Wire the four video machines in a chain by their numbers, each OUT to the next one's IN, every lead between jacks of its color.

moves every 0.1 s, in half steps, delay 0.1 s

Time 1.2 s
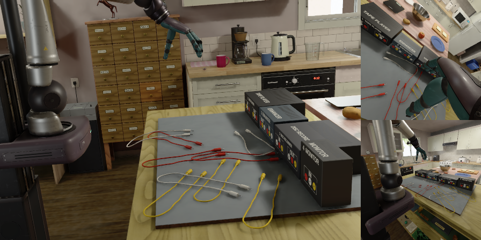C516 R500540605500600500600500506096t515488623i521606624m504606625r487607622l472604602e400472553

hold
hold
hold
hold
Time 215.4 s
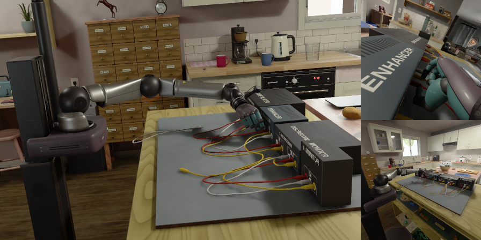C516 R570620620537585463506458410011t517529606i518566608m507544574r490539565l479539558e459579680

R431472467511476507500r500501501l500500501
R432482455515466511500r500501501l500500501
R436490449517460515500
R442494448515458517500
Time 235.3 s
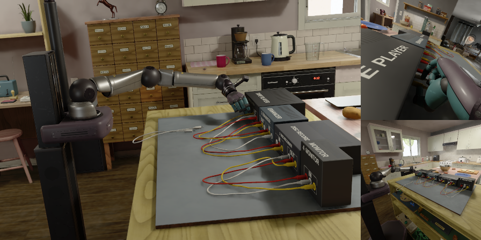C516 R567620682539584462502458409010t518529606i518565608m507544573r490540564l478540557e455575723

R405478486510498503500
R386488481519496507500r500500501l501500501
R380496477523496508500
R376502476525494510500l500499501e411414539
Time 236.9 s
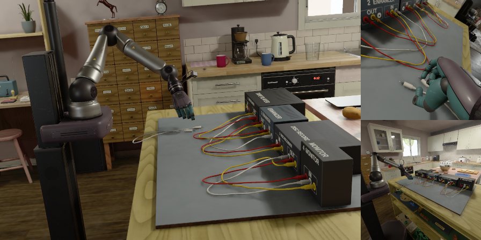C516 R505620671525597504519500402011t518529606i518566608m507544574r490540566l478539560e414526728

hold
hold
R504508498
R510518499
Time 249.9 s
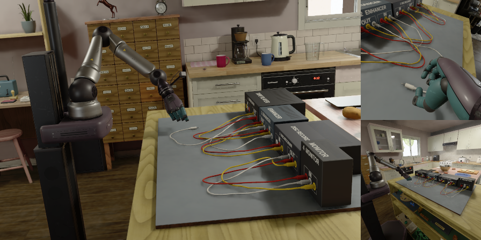C516 R500620670542591507515500401012t517528606i517566608m506543574r490540566l479539559e407528731

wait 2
R504508500500498500500
R510520499
R518538501
R522550500t500505500i501495500
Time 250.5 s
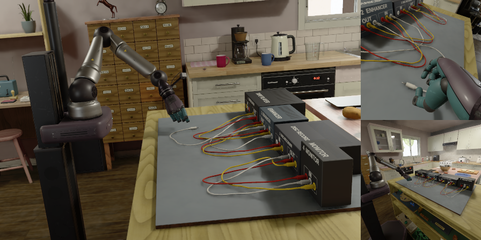C516 R501623671542591507516500401012t517528606i517566608m506543574r490540566l479539559e409529732

R524554502
R518550501500498500500i501495500
R512536501i500495500
R504522500t500501500i500495500
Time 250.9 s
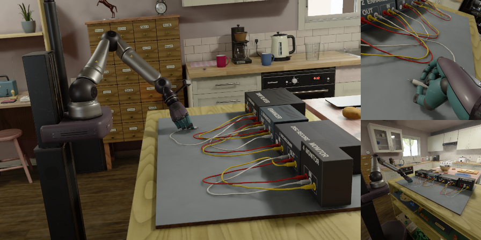C516 R505631671542591507517500401004t517533606i518560608m506543574r490540566l479539559e416535734

Rt500502500i500495500
R500504498500500500500t500503500i501495500
Rt500501500i501495500
Rt500504498i501495498m500500499r500500499
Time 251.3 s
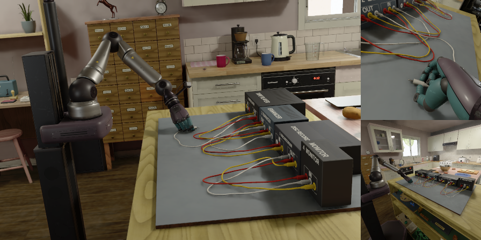C516 R505632671542591507516500401001t518533606i519556608m506543574r490540566l479539559e417535734

Rt501510495i502491494m500500497r500500497l500501498
Rt501515492i502487491l501500497
Ri502488492m500500497r500500497l501500497
Rt501515493i501486492m500500497r500500497l501501497
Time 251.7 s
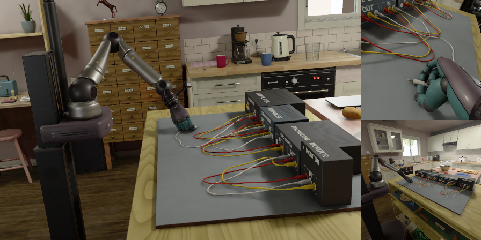C516 R506632671542591507516500401000t518535605i520556607m506543571r490540563l479539556e417535734

R498498498m500500497r500500497l500500498
R498488498m500500497r500500497l500500498
R500470498m500500497r500500497l500500498
R502448494t502513493i502488493m500500497l500501498
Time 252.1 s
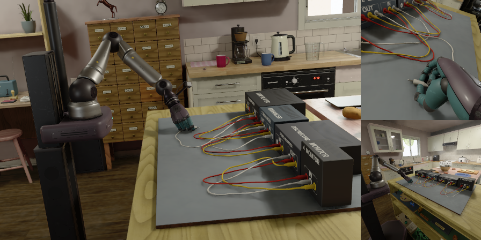C516 R506631671542591507517500401000t518535606i520555608m506543567r490540559l479539554e416534733

R512436477496502498500t501509495i501492495m500500497r500501498l500501498
R528434452492502499500t501507497i501494497
R548446424488504499500m500501498r499501499l500501499
R564464403486504499500r499501499
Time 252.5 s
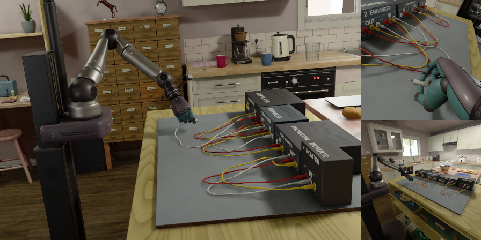C516 R510620665542591503516496401000t518535606i519556608m506544564r490541557l479540552e417531731

R572480390484506499500m500501499l500501499
R575488386484506499500
R575490384484506499500r500502499
R573490384484506497500t501509495i501493495
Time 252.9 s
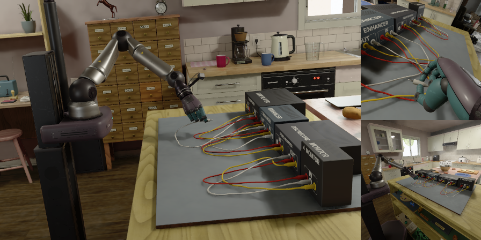C516 R523618647542590494512487402001t518535606i519556608m506545563r490542556l478541551e434535726

R573490384482504497500t501508496i501493496
R573490386482504497500t501509495i501492495
R575490386482504499500t501511494i502490494
R575490384484506499500t501512493i502489493
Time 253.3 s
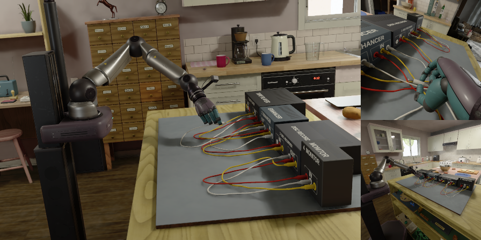C516 R536616628543589483510477403000t518535606i519556608m506545563r490543556l478541551e449543718

R573490384484506499500t502514493i503488493
R573490384484506499500t502515491i502486491
R573490386482506499500
R575488386482506499500i503487492
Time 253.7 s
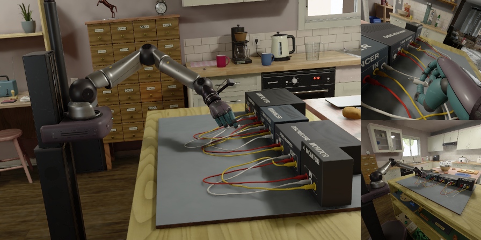C516 R550615609542587473506468405000t518535606i519555607m506545563r490543556l478541551e463553707

R573496388482504499500t502515492
R572506394484504499500t502513493i503488493
R563522413488504499500t502514492i503487492
R550542442492502499500t502515492
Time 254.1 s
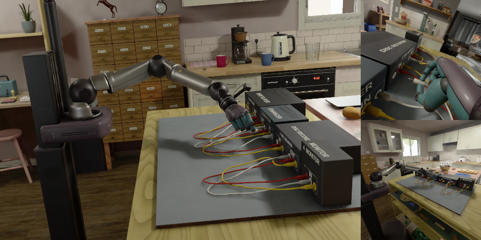C516 R563615591541584464504459409000t518535606i519555607m506545563r490543556l478541551e474566692

R534548469
R519544488
R510528497t501511495i502490495
Rt501506497i501494497m500501499
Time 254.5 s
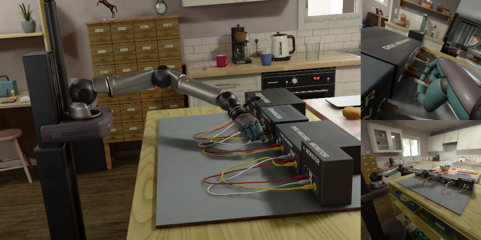C516 R568623587541583463503458409000t518535606i519556608m506545563r490543556l478541551e476574687

hold
R498500498
hold
hold
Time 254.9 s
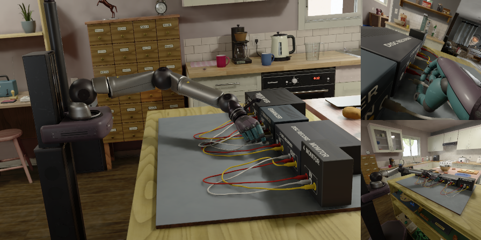C516 R568623587541583463503458409001t518535606i519556608m506546562r490543556l478541551e477575687

R502498498
R506498498500502502500
R510498497
R510500497
R512498499
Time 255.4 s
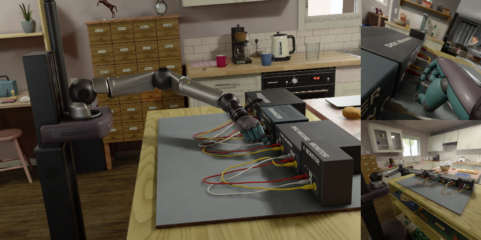C516 R569623587540584462503458409001t518535606i519556608m506546562r490543556l478541551e477575685

R510498499
R512498499
R512498499
R512498501
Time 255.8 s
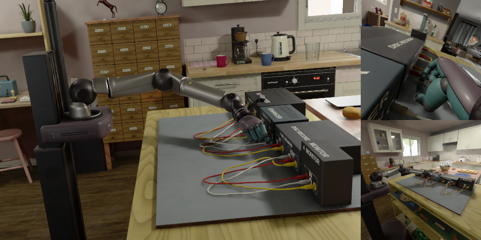C516 R571623587540584462503458409001t518535606i519556608m506546562r490543556l478541551e478576683

R512498501
hold
hold
R502500500t501508496i502492496m500500501
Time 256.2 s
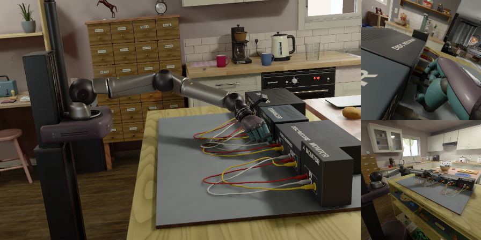C516 R573623587540584462503458409001t518535606i519556608m506546562r490543556l478541551e478577682

Rt501510495i502491495
Rt502512494i502490493
Rt502513493i502488492
R500498502t503518490i503484489
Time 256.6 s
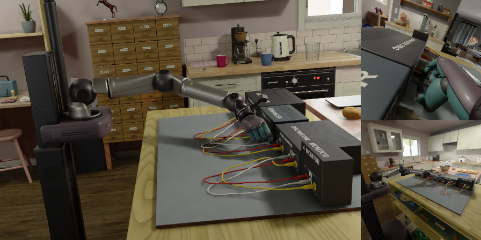C516 R573623587540584462503458409001t518535606i519556608m506546563r490543556l478541551e478577681

R504498504t503521487i504481487
R508498505t503522486
R515498507i504480486
R517498507
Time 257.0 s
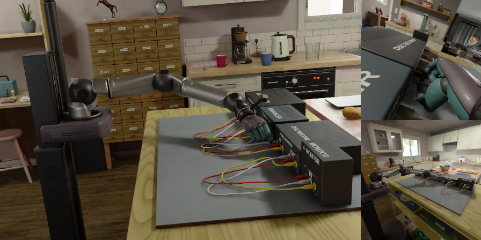C516 R574623587540584462503458409000t518536606i519556608m506546563r490543556l478541551e478577681

R521498506
R523498508
R519498511
R513498511i505479484
